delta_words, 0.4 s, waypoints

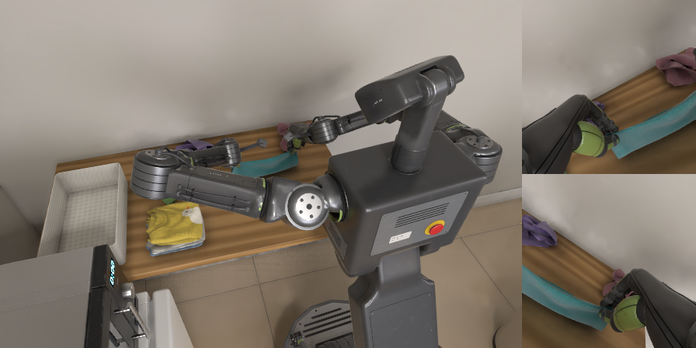R 76 861 984, -20 97 13, -30 -19 94, 2, tips 16 36 125, 21 52 126, 5 54 124, -12 47 122, -27 49 109. L -112 861 925, 9 97 23, 29 19 -94, 1, tips 16 -36 125, 23 -52 126, 4 -53 125, -13 -47 121, -28 -49 109. Base. Camera 1863, -2 71 71, 100 3 0

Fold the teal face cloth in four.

R right 7 down 19 near 22 tipaway 3 tipleft 1 close 2t500521491i499486494m500496498r500500500l500500500 L right 7 down 18 near 22 tipaway 2 tipleft 1 close 1t501477491i497516494m500504498l500499500 B500500500
